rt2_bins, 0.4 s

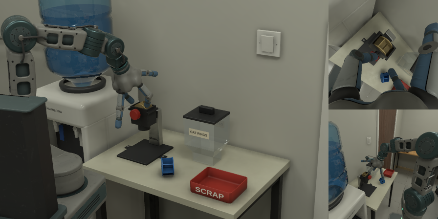R 462 -90 1007, 47 -13 -87, -27 -96 0, 47, tips 0 -33 158, 123 0 138, 0 33 158, -124 0 138. Camera -1155 -788 1659, 87 33 -36, 34 -94 -4

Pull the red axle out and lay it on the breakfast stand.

0 128 145 114 128 129 128 179 128 128 128 128 128 128 128 128 128 128 128 128
